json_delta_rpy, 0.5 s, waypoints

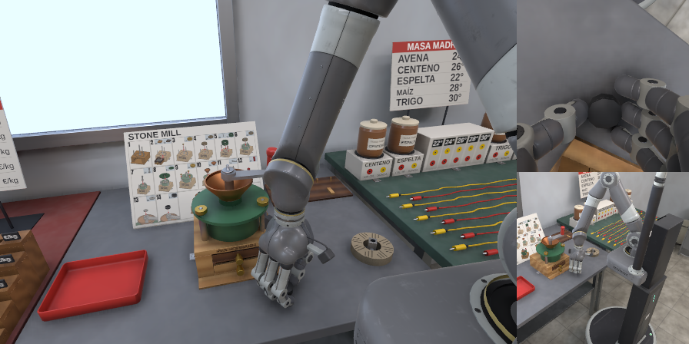R 367 205 24, -2 3 -100, -54 84 3, 31, tips 0 -27 175, 30 20 177, 0 28 179, -30 21 177. Base. Camera -80 323 533, 89 -13 -44, -16 -99 -3

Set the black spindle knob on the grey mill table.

{"arm": {"position": {"x": 0.0, "y": 0.1, "z": -1.1}, "rotation": {"roll": 0.0, "pitch": 0.0, "yaw": 0.5}, "grip": 0.34, "thumb": {"thumb_x": 0.0, "thumb_y": -14.1, "thumb_z": 0.6}, "index": {"index_x": 0.0, "index_y": 14.6, "index_z": 1.0}, "middle": {"middle_x": 0.0, "middle_y": 10.1, "middle_z": -1.0}, "ring": {"ring_x": 0.0, "ring_y": 13.6, "ring_z": 1.0}}, "base": {"forward": 0.1, "left": 0.0, "turn_left": 0.0}}
